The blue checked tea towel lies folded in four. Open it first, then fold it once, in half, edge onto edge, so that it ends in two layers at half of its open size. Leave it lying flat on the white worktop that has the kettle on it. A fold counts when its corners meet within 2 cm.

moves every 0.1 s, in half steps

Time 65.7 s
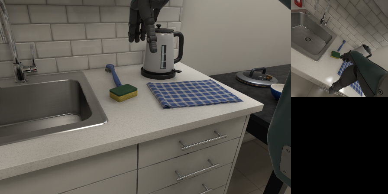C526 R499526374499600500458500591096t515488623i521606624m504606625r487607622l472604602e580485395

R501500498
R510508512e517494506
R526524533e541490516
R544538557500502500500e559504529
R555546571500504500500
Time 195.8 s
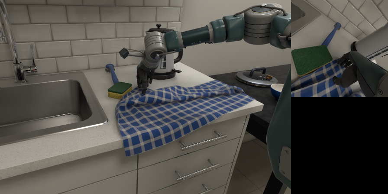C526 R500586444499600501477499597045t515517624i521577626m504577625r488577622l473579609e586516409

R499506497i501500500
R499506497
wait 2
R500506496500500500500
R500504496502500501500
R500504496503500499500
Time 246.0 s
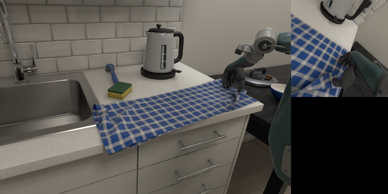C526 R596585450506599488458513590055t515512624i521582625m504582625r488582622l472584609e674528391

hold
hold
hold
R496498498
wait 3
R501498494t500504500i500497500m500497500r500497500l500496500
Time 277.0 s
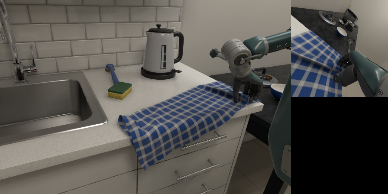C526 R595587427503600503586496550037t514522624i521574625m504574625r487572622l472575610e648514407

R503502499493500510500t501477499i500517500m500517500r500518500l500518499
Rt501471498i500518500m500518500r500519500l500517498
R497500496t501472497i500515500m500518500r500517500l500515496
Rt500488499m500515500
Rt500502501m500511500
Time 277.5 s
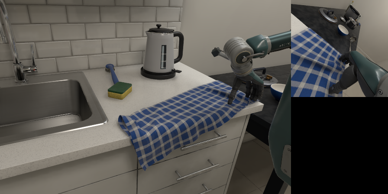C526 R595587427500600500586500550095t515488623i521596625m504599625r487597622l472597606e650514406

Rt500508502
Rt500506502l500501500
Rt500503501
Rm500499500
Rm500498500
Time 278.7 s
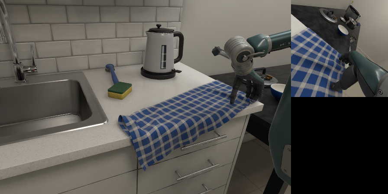C526 R595586427500600500586500550084t515497624i521597625m504596625r487597622l472598606e650514406

R499502497
R499508497m500501500
R499508497
hold
hold
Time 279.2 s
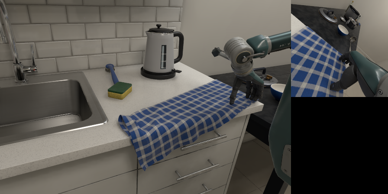C526 R595587427500600501586500550086t515496624i521597625m504598625r487597622l472598606e650514406

hold
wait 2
Rm500500501
R497484496e499484497
R494454495e496462494
R479436488500494500500e492452494
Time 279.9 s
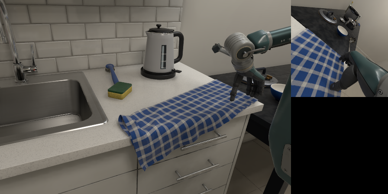C526 R594581426500600501586500551086t515496624i521597625m504598626r487597622l472598606e650511406

R462440477497482501500e480448495
R445460471497472501500e469452500
R435474469496464503500e461462503
R430484466496462503500
R428488465496460503500
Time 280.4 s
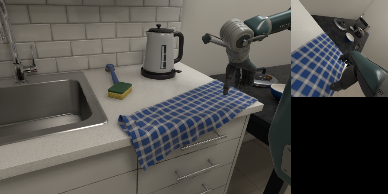C526 R579573419499600498569503572086t515496624i521597625m504598626r487597622l472598606e641500406

R429488463496460503500
R429486463495462502500
R428486465495462502500
R428488465496462503500
R428488465496460503500
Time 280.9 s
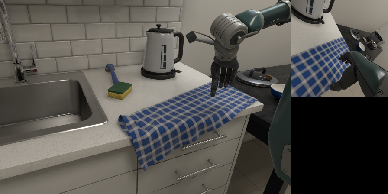C526 R561570411498600494541506591086t515496624i521597625m504598626r487597622l472598606e629498408

R429488463496460503500e457488501
R429490463496462503500e460486500
R430494461495462502500
R429498459493462501500
R430504457493462501500
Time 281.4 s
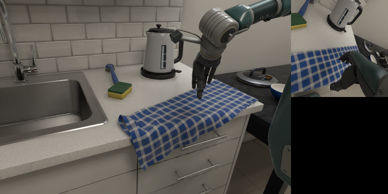C526 R543569402501599489508511599086t515496624i521597625m504598626r487597622l472598606e617495409

R432508456496462500500e451516505
R433508454496460500500e451522505
R434508452494460499500
R431510453494462499500
R431510453494462499500
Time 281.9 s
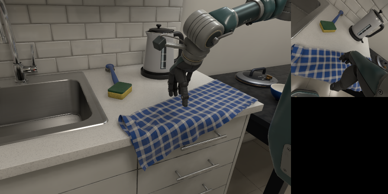C526 R526571391506599485474516595086t515496624i521597625m504598626r487597622l472598606e604499409

R431510453494462499500
R433512454494462499500
R437514456494462499500
R449526464496470500500
R466538474497484501500
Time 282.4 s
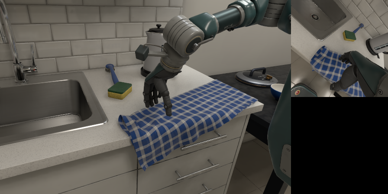C526 R511576382512598483447521582086t515496624i521597625m504598626r487597622l472598606e591503408

R480546486
R490540493
R495528496
hold
hold
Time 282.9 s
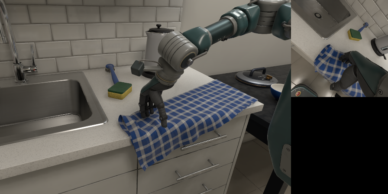C526 R509583380512598483447521582086t515496624i521597625m504598626r487597622l472598606e587508407

hold
R501502498
R499508497
R499512497
R499512497
R499500497
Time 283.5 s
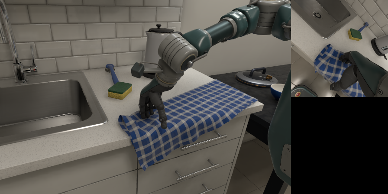C526 R509584381511598484447520582085t515496624i521597625m504597625r487597622l472598606e586509408

Rm500501500
hold
hold
hold
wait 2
R488500497
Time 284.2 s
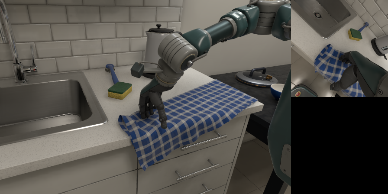C526 R509584380512598483447520582086t515496624i521597625m504597625r487597622l472598606e586509408

R475502492500502500500
R465504490500504500500m501501500
R462504491500504500500
R462504491500504500500
R462504491500504500500
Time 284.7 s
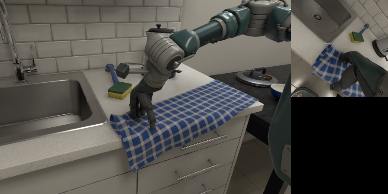C526 R500584379511598483449520584085t515496624i521597625m504596625r487597622l472598606e579510405

R462504491500504500500i500501500
R461506492498504499500m501502500
R462506497498504499500
R463506502498506499500m501503500
R465506508497508501500i501501500
